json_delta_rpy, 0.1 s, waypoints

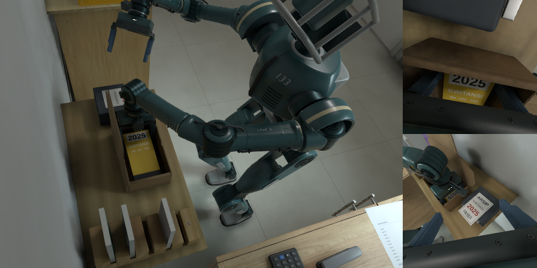R 510 -238 223, 40 65 -65, 85 -53 0, 110. L 528 -35 28, 0 17 -98, -100 0 0, 99. Base. Camera 667 561 1036, -30 -46 -84, -93 32 16

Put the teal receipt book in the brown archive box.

{"right": {"position": {"x": -0.4, "y": 0.0, "z": 0.3}, "rotation": {"roll": 0.0, "pitch": -0.2, "yaw": 0.2}}, "left": {"position": {"x": -0.9, "y": -0.1, "z": 41.1}, "rotation": {"roll": -0.3, "pitch": -0.3, "yaw": 0.2}}, "base": {"forward": 0.3, "left": -0.1, "turn_left": 0.0}}
